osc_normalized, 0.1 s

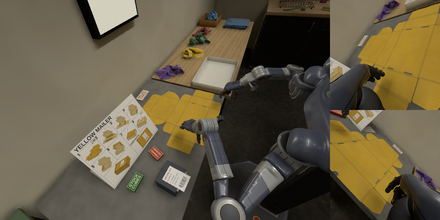R 421 -185 102, 11 4 -99, 91 40 11, 52, tips 15 -2 125, 15 88 123, 6 44 74, -10 41 67, -21 39 60. L 468 196 105, 0 0 -100, -89 45 0, 96, tips 15 12 123, 21 -106 124, 4 -106 125, -13 -107 122, -28 -104 102. Base. Camera 250 651 834, 46 -52 -72, -80 -59 -8

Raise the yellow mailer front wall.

[-0.033, 0.137, -0.038, 0.034, -0.088, -0.011, 0.19, 0.000, 0.020, -0.027, 0.003, -0.029, -0.026, 0.000, 0.000, 0.000, 0.000, 0.000, 0.000, 0.000, 0.000, 0.000, 0.111, -0.101, -0.033, -0.002, -0.001, -0.033, -1.00, 0.000, 0.000, 0.000, 0.000, 0.000, 0.000, 0.000, 0.000, 0.000, 0.000, 0.000, 0.000, 0.000, 0.000, 0.000, 0.000, 0.000, 0.000]
